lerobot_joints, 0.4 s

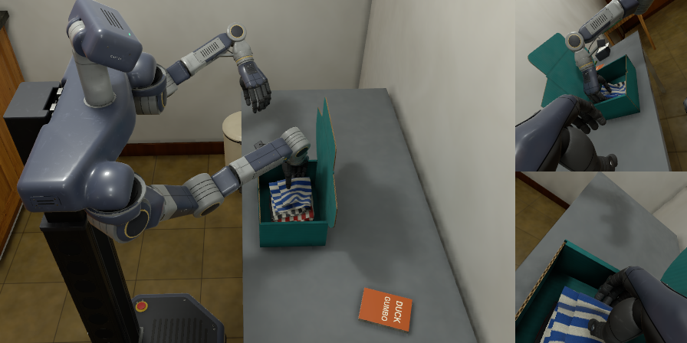R joints -51 60 30 38 -6 -75 -49, 482 229 877, -3 -18 -98, 16 97 -18, 27, tips 14 26 125, 21 68 125, 3 67 126, -13 68 122, -27 70 109. L joints 88 63 -57 69 103 -107 -82, 373 467 1001, 8 -19 -98, -40 89 -21, 47, tips 15 -16 125, 21 -77 126, 4 -78 125, -13 -78 122, -28 -80 109. Torso joints 610. Base. Camera 351 -947 2044, 2 72 -69, 100 -3 0
{"right_j1.pos": -51.4, "right_j2.pos": 60.0, "right_j3.pos": 29.9, "right_j4.pos": 37.7, "right_j5.pos": -5.8, "right_j6.pos": -75.4, "right_j7.pos": -48.8, "right_grip.pos": 28, "right_thumb_x.pos": 14.4, "right_thumb_y.pos": 26.0, "right_thumb_z.pos": 124.6, "right_index_x.pos": 21.1, "right_index_y.pos": 67.8, "right_index_z.pos": 125.3, "right_middle_x.pos": 3.5, "right_middle_y.pos": 67.2, "right_middle_z.pos": 125.6, "right_ring_x.pos": -12.9, "right_ring_y.pos": 68.2, "right_ring_z.pos": 121.8, "right_little_x.pos": -27.3, "right_little_y.pos": 70.3, "right_little_z.pos": 109.3, "left_j1.pos": 87.7, "left_j2.pos": 62.8, "left_j3.pos": -57.4, "left_j4.pos": 69.3, "left_j5.pos": 102.8, "left_j6.pos": -106.9, "left_j7.pos": -82.4, "left_grip.pos": 48, "left_thumb_x.pos": 15.2, "left_thumb_y.pos": -16.0, "left_thumb_z.pos": 124.5, "left_index_x.pos": 21.2, "left_index_y.pos": -77.3, "left_index_z.pos": 125.8, "left_middle_x.pos": 3.7, "left_middle_y.pos": -77.8, "left_middle_z.pos": 124.9, "left_ring_x.pos": -12.6, "left_ring_y.pos": -77.9, "left_ring_z.pos": 121.7, "left_little_x.pos": -27.9, "left_little_y.pos": -80.1, "left_little_z.pos": 109.2, "t1.pos": 610.1, "forward.pos": 0.0, "left.pos": 0.0, "turn_left.pos": 0.0}

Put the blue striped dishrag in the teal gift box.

{"right_j1.pos": -51.7, "right_j2.pos": 62.4, "right_j3.pos": 29.0, "right_j4.pos": 39.4, "right_j5.pos": -6.2, "right_j6.pos": -79.2, "right_j7.pos": -47.4, "right_grip.pos": 30, "right_thumb_x.pos": 14.5, "right_thumb_y.pos": 25.7, "right_thumb_z.pos": 124.6, "right_index_x.pos": 21.1, "right_index_y.pos": 68.8, "right_index_z.pos": 125.3, "right_middle_x.pos": 4.5, "right_middle_y.pos": 69.2, "right_middle_z.pos": 125.6, "right_ring_x.pos": -12.9, "right_ring_y.pos": 69.2, "right_ring_z.pos": 121.8, "right_little_x.pos": -27.3, "right_little_y.pos": 70.6, "right_little_z.pos": 109.3, "left_j1.pos": 87.7, "left_j2.pos": 62.8, "left_j3.pos": -57.4, "left_j4.pos": 69.3, "left_j5.pos": 102.8, "left_j6.pos": -106.9, "left_j7.pos": -82.4, "left_grip.pos": 48, "left_thumb_x.pos": 14.6, "left_thumb_y.pos": -16.0, "left_thumb_z.pos": 124.1, "left_index_x.pos": 21.2, "left_index_y.pos": -77.2, "left_index_z.pos": 125.9, "left_middle_x.pos": 3.7, "left_middle_y.pos": -77.7, "left_middle_z.pos": 124.9, "left_ring_x.pos": -12.5, "left_ring_y.pos": -77.4, "left_ring_z.pos": 121.8, "left_little_x.pos": -27.9, "left_little_y.pos": -80.3, "left_little_z.pos": 109.2, "t1.pos": 610.0, "forward.pos": 0.0, "left.pos": 0.0, "turn_left.pos": 0.0}
